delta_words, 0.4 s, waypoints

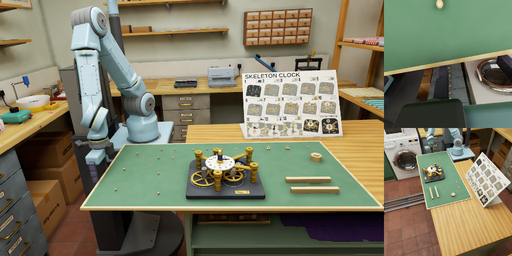R -343 465 795, -1 100 -1, -6 -1 -100, 72. Base. Camera 482, -2 38 93, 100 5 0

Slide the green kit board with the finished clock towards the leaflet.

R right 58 down 1 away 1 tipright 2 B500500499
